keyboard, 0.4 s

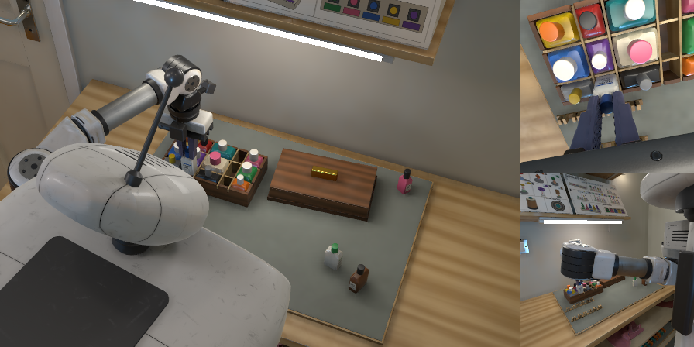R -149 1185 1118, 0 100 0, 93 0 -37, 14. Base. Camera 1303, 1 75 66, 100 -1 0

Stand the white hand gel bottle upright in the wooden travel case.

> f30 x14
